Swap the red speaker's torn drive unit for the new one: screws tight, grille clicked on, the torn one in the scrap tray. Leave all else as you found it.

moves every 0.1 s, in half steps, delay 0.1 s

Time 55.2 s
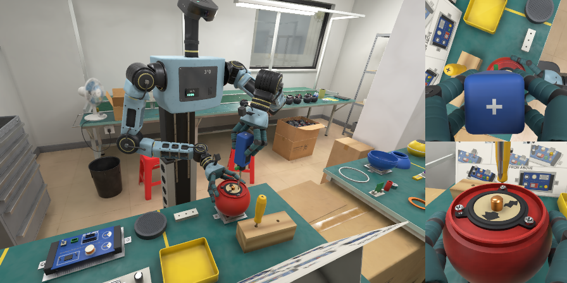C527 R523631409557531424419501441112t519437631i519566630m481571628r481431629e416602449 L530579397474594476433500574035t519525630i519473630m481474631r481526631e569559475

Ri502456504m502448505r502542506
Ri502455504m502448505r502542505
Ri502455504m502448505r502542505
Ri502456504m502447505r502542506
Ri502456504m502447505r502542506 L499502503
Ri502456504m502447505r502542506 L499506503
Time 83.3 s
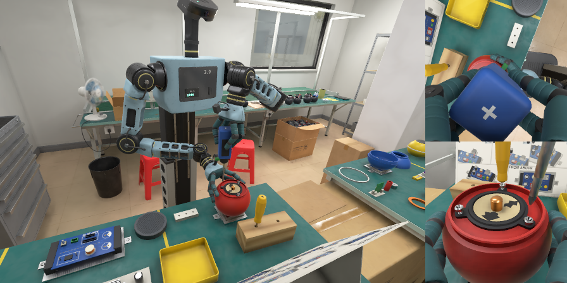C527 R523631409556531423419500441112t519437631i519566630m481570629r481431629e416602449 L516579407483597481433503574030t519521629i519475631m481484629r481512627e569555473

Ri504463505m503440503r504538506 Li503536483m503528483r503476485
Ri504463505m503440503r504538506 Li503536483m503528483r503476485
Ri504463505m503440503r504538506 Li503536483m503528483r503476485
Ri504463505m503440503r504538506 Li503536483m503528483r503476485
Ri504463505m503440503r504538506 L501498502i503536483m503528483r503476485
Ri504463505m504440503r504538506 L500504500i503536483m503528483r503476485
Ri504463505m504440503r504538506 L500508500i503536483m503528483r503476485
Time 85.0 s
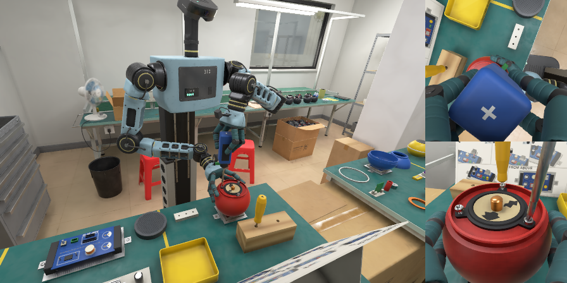C527 R523631409556531423419500441112t519437631i519566630m481570629r481431629e416602449 L516584407481596478433504574030t519521629i519475631m481484628r481512627e570558476

Ri504463505m504440503r504538506
Ri504463505m504440503r504538506
Ri504463505m504440503r504538506
Ri504463505m504440503r504538506
Ri504463505m504440503r504538506
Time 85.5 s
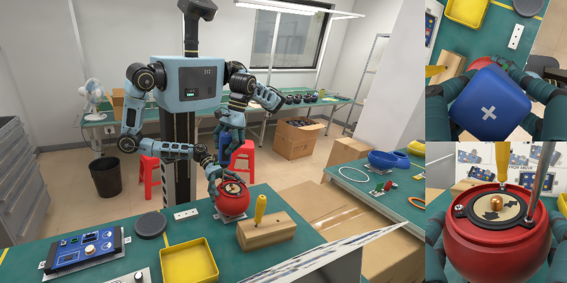C527 R523631409556531423419500441112t519437631i519566630m481570629r481431629e416602449 L516584407481596478433504574030t519521629i519475631m481485628r481512627e570558476

Ri504463505m504440503r504538506
Ri504463505m504440503r504538506
Ri504463505m504439503r504538506
Ri504463505m504439503r504538506
Ri504463505m504439503r504538506
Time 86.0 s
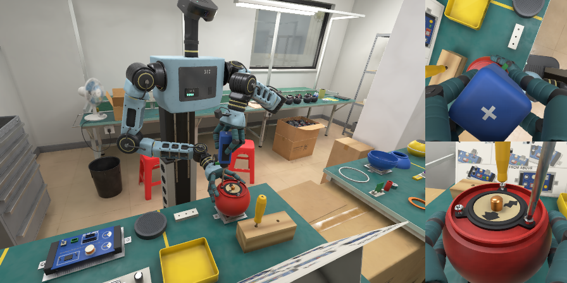C527 R523631409556531423419500441112t519437631i519566630m481570629r481431629e416602449 L516584407481596478433504574030t519521629i519475630m481485628r481512627e570558475

Ri504463505m504439503r504538506
Ri504463505m504439503r504538506
Ri504463505m504439503r504538506
Ri504463505m504439503r504538506
Ri504463505m504439503r504538506
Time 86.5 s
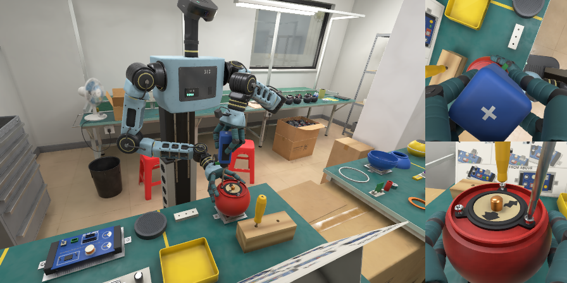C527 R523631409556531423419500441112t519437631i519566630m481570629r481431629e416602449 L516583407481596478433504574030t519521629i519475630m481485628r481512627e570558475

Ri504463505m504439503r504538506
Ri504463505m504439503r504538506
Ri504463505m504439503r504538506
Ri504463505m504439503r504537506
Ri504463505m504439503r504537506
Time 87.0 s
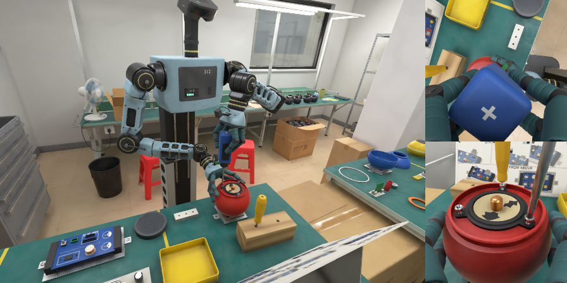C527 R523631409556531423419500441112t519437631i519566630m481570629r481431629e416602449 L516583407481596478433504574030t519521629i519476630m481485628r481512627e570558475

Ri504463505m504439503r504537506
Ri504463505m504439503r504537506
Ri504463505m504439503r504537506
Ri504463505m504439503r504537506
Ri504463505m504439503r504537506
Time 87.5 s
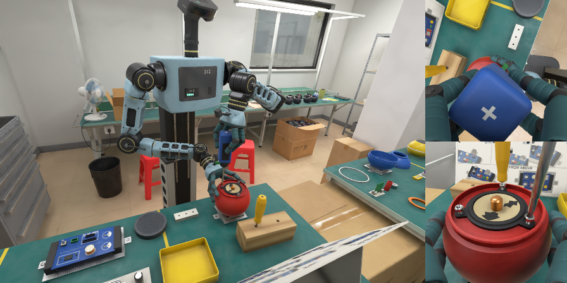C527 R523631409556531423419500441112t519437631i519566630m481570629r481431629e416602449 L516583407481596478433504574030t519521629i519476630m481485628r481512627e570558475

Ri504463505m504439503r504537506
Ri504463505m504439503r504537506
Ri504463505m504439503r504537506
Ri504463505m504439503r504537506
Ri504463505m504439503r504537506
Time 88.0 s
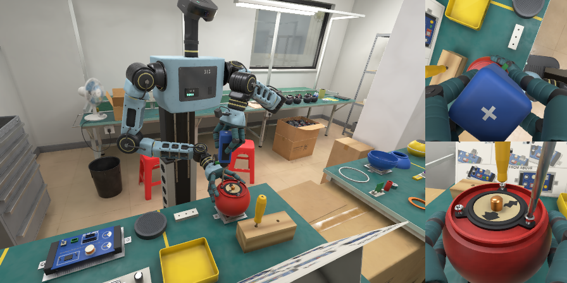C527 R523631409556531423419500441112t519437631i519566630m481570629r481431629e416602449 L516583407481596478433504574030t519521629i519476630m481485628r481512627e570558475

Ri504463505m504439503r504537506
Ri504463505m504439503r504537506
Ri504463505m504439503r504537506
Ri504463505m504439503r504537506
Ri504463505m504439503r504537506
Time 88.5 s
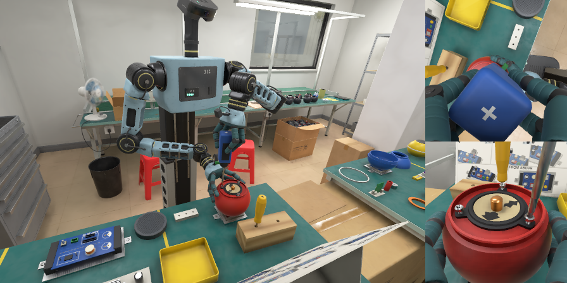C527 R523631409556531423419500441112t519437631i519566630m481570629r481431629e416602449 L516583407481596478433504574030t519521629i519476630m481485628r481512627e570558475

Ri504463505m504439503r504537506
Ri504463505m504439503r504537506
Ri504463505m504439503r504537506
Ri504463505m504439503r504537506
Ri504463505m504439503r504537506
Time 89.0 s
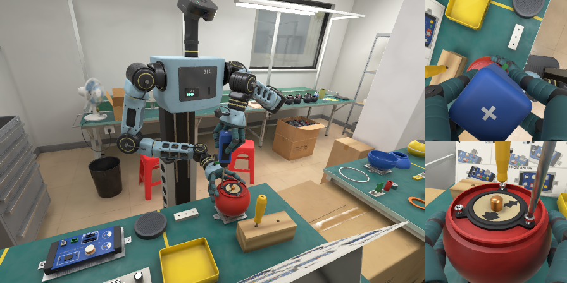C527 R523631409556531423419500441112t519437631i519566630m481570629r481431629e416602449 L516583407481596478433504574030t519521629i519476630m481485628r481512627e570558475

Rt498535504i504463505m504439503r504537506
Ri504463505m504439503r504537506
Ri504463505m504439503r504537506
Ri504463505m504439503r504537506
Rt498528504i503471505m503451506r503530506
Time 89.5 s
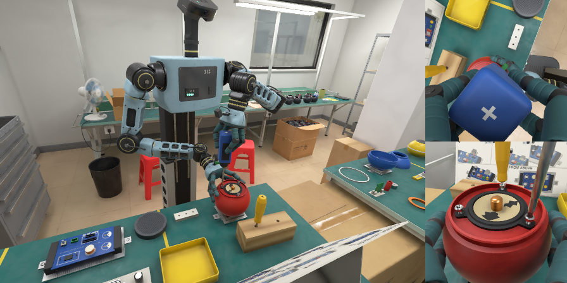C527 R523631409556531423419500441112t519437631i519566630m481570629r481431629e416602449 L516583407481596478433504574030t519521629i519476630m481485628r481512627e570558475

Rt499510503i501489503m501482506r501511504 L500514500
Rt500499500i500501500m500501499r500499499 L500504500
Rt500497500i500503500m500503498r500497498 L500500500
Rt500496499i500504499m500504497r500495497 L500494500
Rt500482490i500516490m500516490r500483490 L498488501
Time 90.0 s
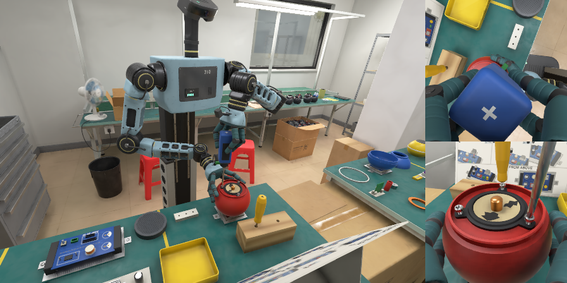C527 R523631409556531423419501441112t519434630i519568629m481573627r481429628e416602449 L516583407481596478433503574030t519521629i519476630m481485628r481512627e570558475

Rt500475483i500520486m500522485r500476484 L499482503
Rt500481488i500516490m500514491r500484490 L507476508500498500500
Rt500493495i500508495m500503498r500496497 L518472513500492500500
R499498503i500502499r500504502 L549464525500482500500
R499496503 L581456537499470498500e551484542
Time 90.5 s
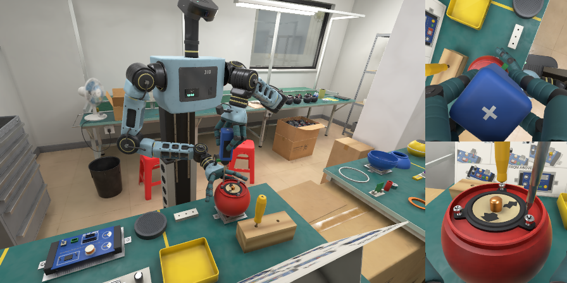C527 R523631408556531423419500441112t519413618i519587618m481590616r481409616e416602449 L517580407481596479431503573030t519521629i519476630m481485629r481512627e571556475

R500494504 L610452549499460498500e573468565
R500492504 L628454557500452500500e578462578
R500492504t500499499 L635462562500444500500e572472588
R499492503 L638470562500438500500e565474596
R497492504 L638482562502434499500e559470602
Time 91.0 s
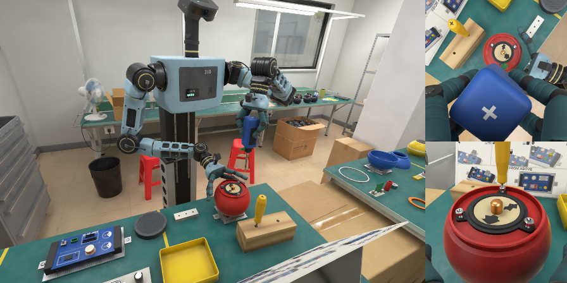C527 R523630409556531423419500441112t519414619i519587618m481588618r481414619e416602449 L540571417488596474413503550030t519521629i519476630m481485629r481512627e584551489

R497490502 L640494561502436499500e550474605
R497488502 L637508561502440499500
R497482502 L634516560502444499500
R494460506 L616520552502454499500
R491436509 L592518542500464500500
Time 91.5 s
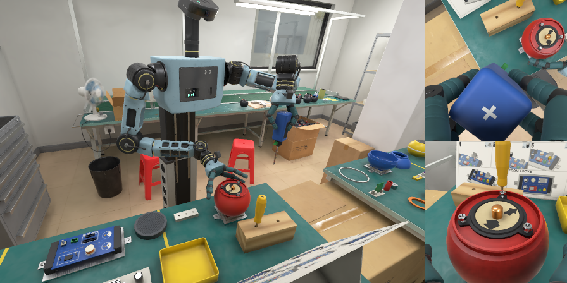C527 R523627409556531423419500441112t519414619i519587618m481588618r481414619e416602449 L570570430501596471400503506030t519521629i519476630m481485629r481512627e594548511

R491422512 L556512526499478498500
R490424510e496498500 L526504513
R492446507 L505500504
hold
R496490500 L496498500502500499500
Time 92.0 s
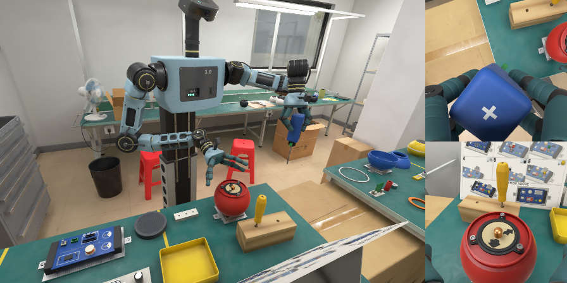C527 R522614411556531423419500441112t519414619i519587618m481588618r481414619e414601450 L583573435506596472401503489030t519521629i519476630m481485629r481512627e595548520

hold
hold
hold
hold
R496500500
R495500498 L494496501
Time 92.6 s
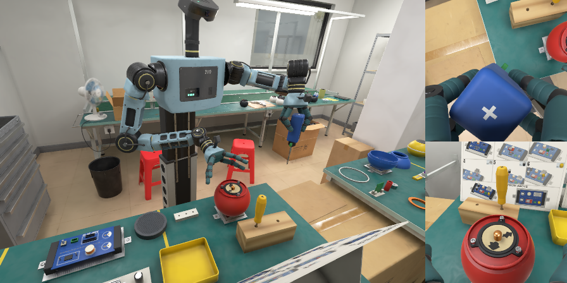C527 R521612411556531423419500441112t519414619i519587618m481588618r481414619e414601450 L583573435506596472401503489030t519521629i519476630m481485629r481512627e595548520

hold
hold
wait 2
Rt500501501i500497502m500497502r500501501
Rt500507505i500491506m500491506r500507505
Rt500515510i500484510m500484510r500515510
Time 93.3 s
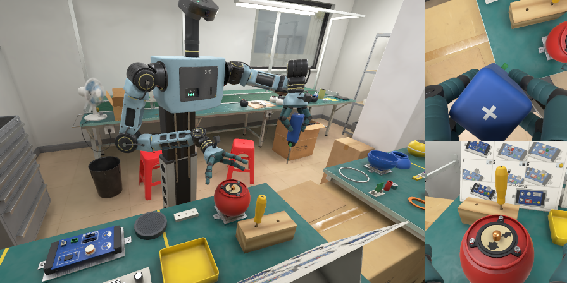C527 R521612411556531423419500441112t519415619i519586619m481586619r481415619e414601450 L583573435506596472401503489030t519521629i519476630m481485629r481512627e595548520

Rt500518511i500482511m500481511r500518511
Ri500486508
hold
Ri500496502r500504502
hold
